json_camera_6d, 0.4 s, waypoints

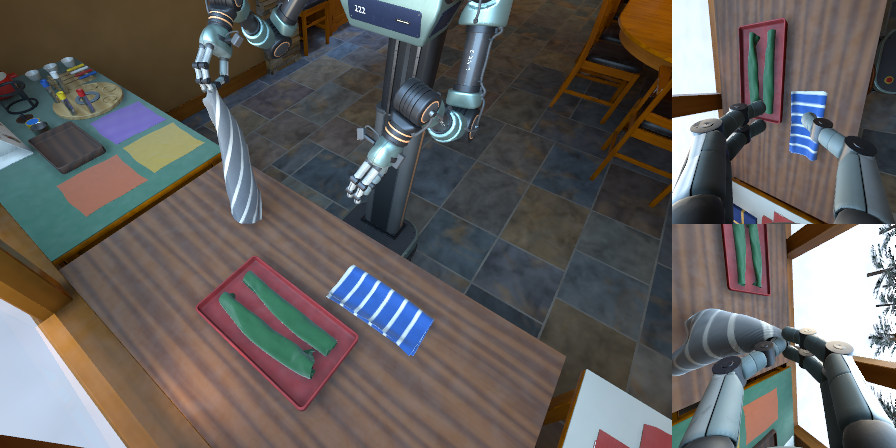R -325 -352 858, -19 98 7, -43 -2 -90, 0, tips 0 -6 143, 12 6 145, -12 5 145. L 61 -76 790, -42 70 57, 56 -29 77, 39, tips 0 28 146, 12 -28 147, -12 -28 147. Base. Camera 1724, 0 -62 -78
{"right": {"position": [-0.325, -0.352, 0.858], "rotation": [0.884, 0.201, -0.422, -0.427, -0.023, -0.904], "gripper": 0.000, "thumb": [0.000, -0.006, 0.143], "index": [0.012, 0.006, 0.145], "middle": [-0.012, 0.005, 0.145]}, "left": {"position": [0.061, -0.076, 0.790], "rotation": [-0.710, -0.650, 0.271, 0.563, -0.292, 0.773], "gripper": 0.039, "thumb": [0.000, 0.028, 0.146], "index": [0.012, -0.028, 0.147], "middle": [-0.012, -0.028, 0.147]}, "base": [0.000, 0.000, 0.000]}

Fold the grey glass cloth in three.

{"right": {"position": [-0.333, -0.342, 0.857], "rotation": [0.883, 0.201, -0.425, -0.431, -0.016, -0.902], "gripper": 0.000, "thumb": [0.000, 0.010, 0.134], "index": [0.012, -0.007, 0.139], "middle": [-0.012, -0.007, 0.139]}, "left": {"position": [0.053, -0.066, 0.789], "rotation": [-0.711, -0.649, 0.271, 0.565, -0.299, 0.769], "gripper": 0.039, "thumb": [0.000, 0.028, 0.146], "index": [0.012, -0.028, 0.147], "middle": [-0.012, -0.028, 0.147]}, "base": [-0.006, 0.000, 0.000]}
